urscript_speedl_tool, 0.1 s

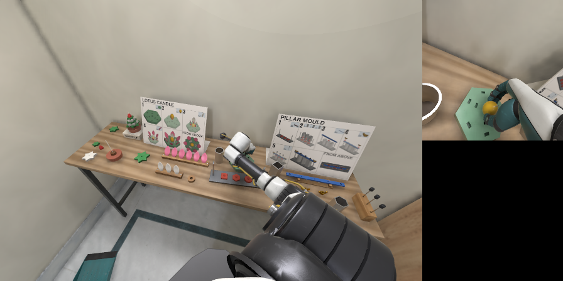R 173 669 600, -1 100 -1, 57 2 82, 26, tips 15 26 125, 23 66 125, 6 67 125, -10 43 56, -22 42 51. Base. Head -42 42. Camera 728, 0 68 74, 100 0 0

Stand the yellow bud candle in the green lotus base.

speedl(in_tool([0.001, 0.000, 0.020, 0.00, 0.00, 0.00]), a=5)
rq_move(225)
set_thumb([0.000, 0.000, 0.000])
set_index([0.000, 0.000, 0.000])
set_middle([0.000, 0.000, 0.000])
set_ring([0.000, 0.000, 0.000])
set_little([0.000, 0.000, 0.000])
set_base([0.000, 0.000, 0.00])
set_head([0.00, 0.00])
